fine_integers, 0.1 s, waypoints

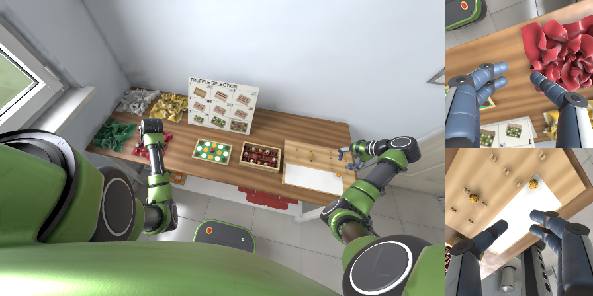R 569 -487 971, 0 0 -100, -64 -77 0, 31, tips 0 -25 145, 12 24 146, -12 23 147. L 452 450 943, 0 0 -100, 39 92 0, 32, tips 0 25 145, 12 -24 146, -12 -24 147. Base. Camera 98 15 1709, 48 12 -87, 23 -97 0
56867,-48739,97065,-29492,10753,6,3077,0,-2453,14529,1152,2375,14639,-1151,2293,14660,45238,45012,94253,6201,30787,7,3151,0,2495,14531,1152,-2357,14623,-1151,-2374,14663,0,0,0

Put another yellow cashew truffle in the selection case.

56945,-52243,90159,-29575,10936,7,3111,0,-2426,14511,1152,2319,14624,-1152,2313,14629,45244,45066,94223,6193,30778,-33,3117,0,2417,14479,1152,-2301,14617,-1151,-2408,14671,-51,74,1
